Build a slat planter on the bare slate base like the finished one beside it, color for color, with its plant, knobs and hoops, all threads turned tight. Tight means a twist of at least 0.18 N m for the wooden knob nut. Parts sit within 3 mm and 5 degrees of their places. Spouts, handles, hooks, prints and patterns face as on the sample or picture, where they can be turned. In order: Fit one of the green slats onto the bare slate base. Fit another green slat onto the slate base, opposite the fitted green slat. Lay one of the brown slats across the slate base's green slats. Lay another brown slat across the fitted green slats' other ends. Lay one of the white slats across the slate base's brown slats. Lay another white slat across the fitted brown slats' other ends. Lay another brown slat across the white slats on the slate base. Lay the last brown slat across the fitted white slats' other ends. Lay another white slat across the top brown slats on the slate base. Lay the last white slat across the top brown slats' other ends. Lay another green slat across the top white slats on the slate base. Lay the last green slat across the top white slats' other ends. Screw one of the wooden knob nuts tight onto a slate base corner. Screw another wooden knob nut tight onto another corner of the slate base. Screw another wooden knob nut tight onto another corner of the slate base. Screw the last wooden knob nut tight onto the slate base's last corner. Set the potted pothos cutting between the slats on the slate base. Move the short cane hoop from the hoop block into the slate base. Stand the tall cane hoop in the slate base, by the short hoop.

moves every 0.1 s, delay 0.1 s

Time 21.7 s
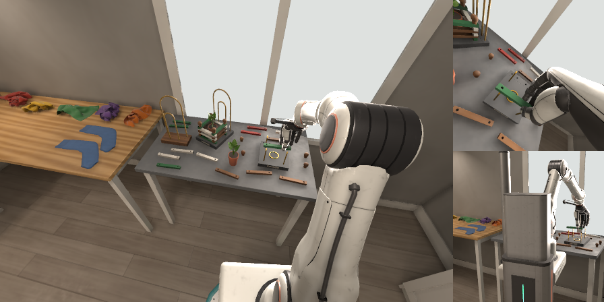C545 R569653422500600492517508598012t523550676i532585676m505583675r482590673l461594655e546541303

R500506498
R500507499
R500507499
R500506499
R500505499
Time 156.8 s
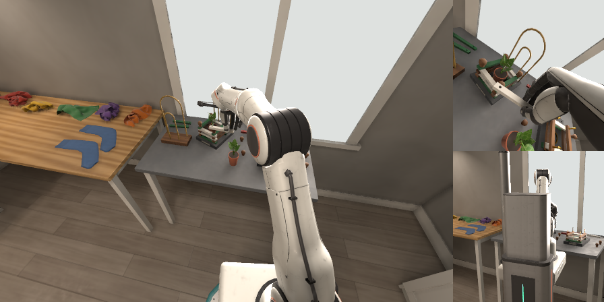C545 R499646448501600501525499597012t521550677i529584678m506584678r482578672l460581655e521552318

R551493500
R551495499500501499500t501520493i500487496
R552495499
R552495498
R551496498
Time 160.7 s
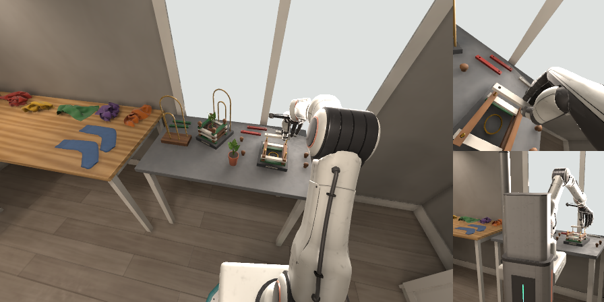C545 R576658446505600503524496597012t521551676i530584678m506585678r482578672l460581655e549552318

R500506499
R500503499t501519494i499486495m500492497r500500501
hold
hold
R500503499
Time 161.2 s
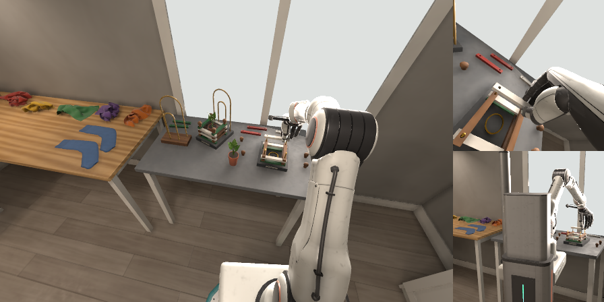C545 R576660446505600503524496597012t521550676i530584678m506584678r482578673l460581655e549553319

R500508499501500501500
R500514499501500502500
R501518498501500503500
R501522498500500503500
R500517498i499488496m500494498r501499499
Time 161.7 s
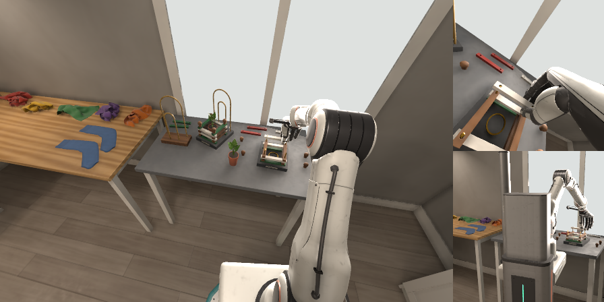C545 R576664447502600505524495597012t521550677i530583678m506584678r482579673l460581655e550554321

R499507499t502513495l500499500
Rm500498500r500499499
hold
Rt502507498i500496499m500498500
Rt502503499i500497499m500499499
Rt501498500i500501500m500502500r500503501l500503500
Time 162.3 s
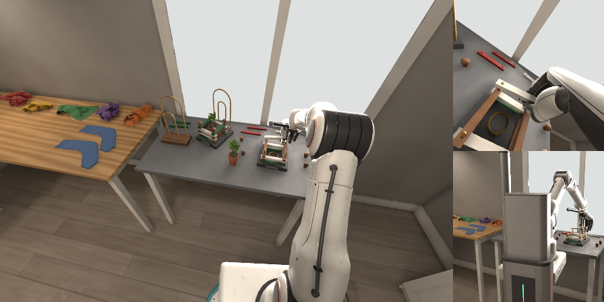C545 R576668446501600505524495597000t521563673i530577676m506579677r482577672l460580655e551556321

Rt500488502i500507501m500507501r500509501l500509500
Rt500483503i500512502m500510501r500512500l500510500
Rt500484503r500510500l500510500
hold
hold
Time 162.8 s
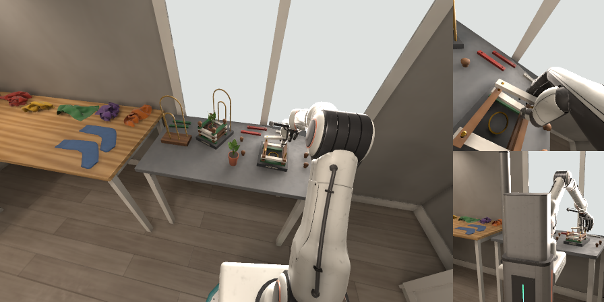C545 R576668446501600505524495597022t521545676i530589678m506589677r482590673l460592655e551556321

hold
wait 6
R500498499
R500493499
R500485499499501501500
R500474499498501501500
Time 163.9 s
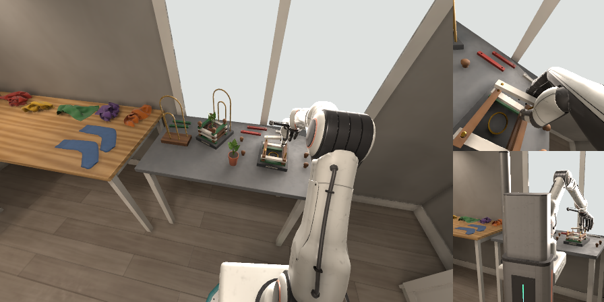C545 R576667446501600505524495597025t521543677i530589678m506589677r482590673l460593655e551555321

R500467499498500501500
R500470500498500501500
R500480499
R500491499
hold
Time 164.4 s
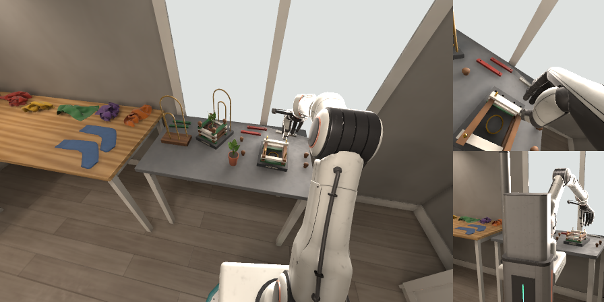C545 R576654446499600501526499597025t521543677i530589678m506589677r482590673l460593655e550552318

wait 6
R501499499
R501499498 B501501500
R501499497 B502501500
R501499497 B503502500
R502499496 B503502500
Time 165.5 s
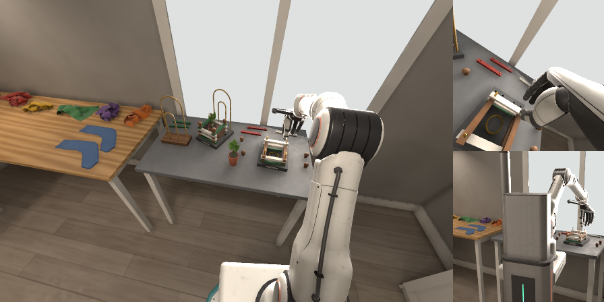C545 R576653446499600501525499597025t521543677i530589678m506589677r482590673l460593655e550552318

R502499496 B503502500
R503498495 B503502500
R503499495 B504503500
R503499494 B505503500
R503499494 B505504500
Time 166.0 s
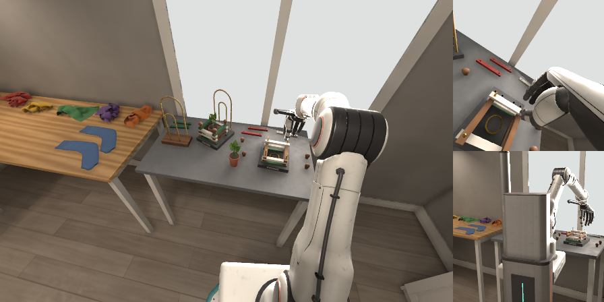C545 R577653444499600501525499597025t521543677i530589678m506589677r482590673l460593655e550551316

R503499493 B506504500
R503499492 B506504500
R504499493 B507504500
R505499492 B507505500
R505499491 B507505500
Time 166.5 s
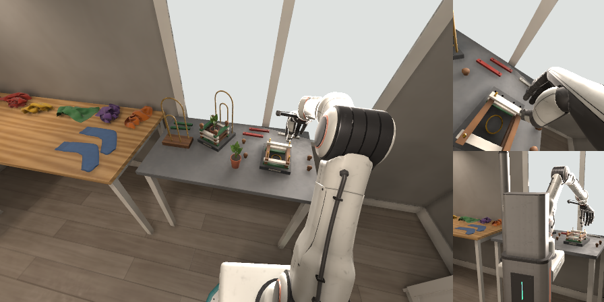C545 R579653440499600501525499597025t521543677i530589678m506589677r482590673l460593655e551549314

R505499491 B508506500
R506499490 B508506500
R505499490 B509506500
R505499489 B509506500
R506499490 B510506500
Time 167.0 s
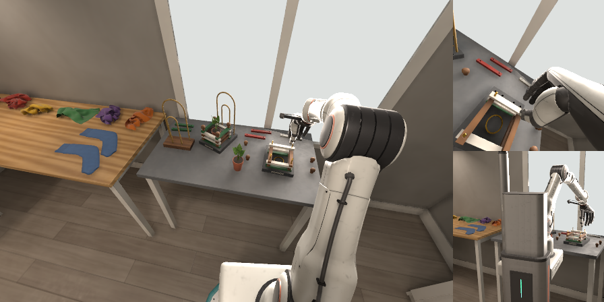C545 R582653436499600501525499597025t521543677i530589678m506589677r482590673l460593655e551547311

R507499489 B510507500
R507499488 B510507500
R507500488 B510507500
R507499487 B511508500
R507499488 B512508500
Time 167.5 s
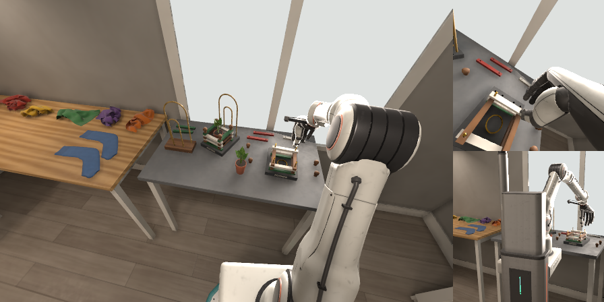C545 R586653431499600502526499597025t521543677i530589678m506589677r482590673l460593655e552544308

R507499487 B512508500
R508499487 B512508500
R508498486 B512508500
R508499486 B512509500
R508500486 B513509499
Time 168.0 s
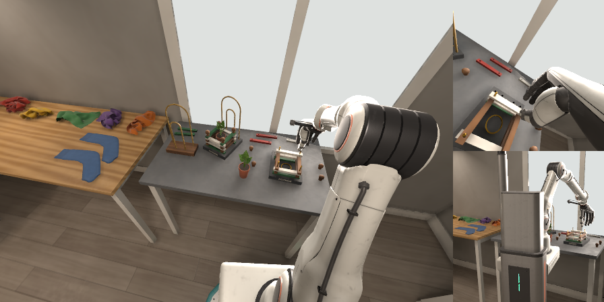C545 R590653424499600502525499597025t521543677i530589678m506589677r482590673l460593655e553542304

R508499486 B513509499
R509499486 B513509500
R508499484 B513509500
R508499485 B514509500
R509500485 B514509500
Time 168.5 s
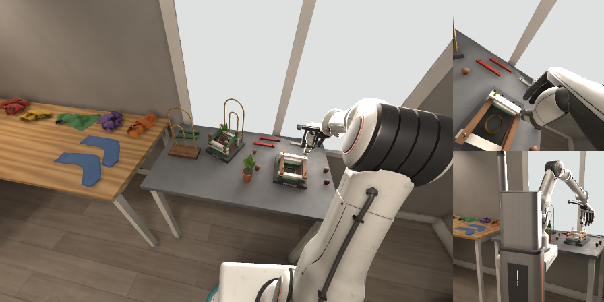C545 R595653416499600502526499597025t521543677i530589678m506589677r482590673l460593655e554540299

R509500485 B514510500
R508499484 B514510500
R509498484 B514510500
R509499485 B514510500
R509499484 B514510500
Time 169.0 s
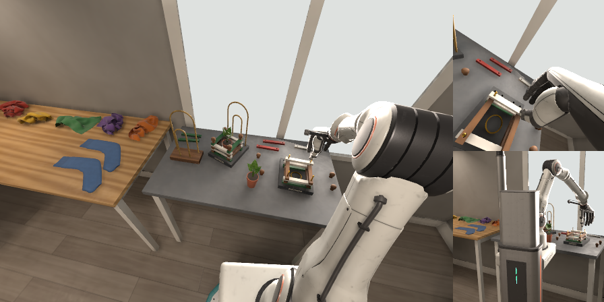C545 R600653409500600502526499597025t521543677i530589678m506589677r482590673l460593655e554538295

R508499485 B514509500
R509499484 B514509500
R510499484 B515510500
R509499484 B515510500
R509499485 B514510500
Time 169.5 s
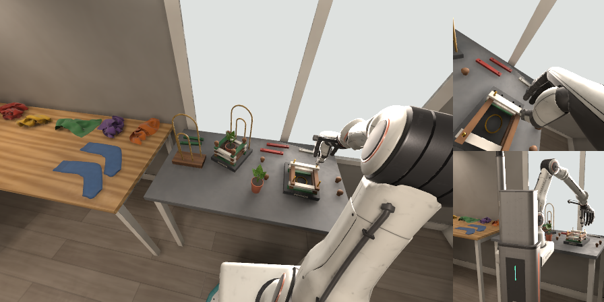C545 R606653400499600501526499597025t521543677i530589678m506589677r482590673l460593655e555536290

R509500485 B514510500
R509500484 B514510499
R508499485 B514510499
R509499485 B514509500
R508499485 B514509500
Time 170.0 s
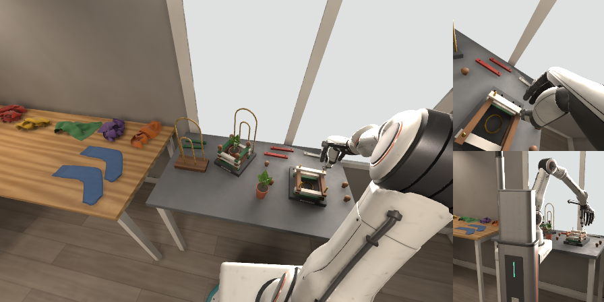C545 R610653392500600501526499597025t521543677i530589678m506589677r482590673l460593655e555535287

R509500485 B514509500
R508499486500500501500 B513509500
R508499485 B513510500
R508500485 B513509500
R508500486 B513509500
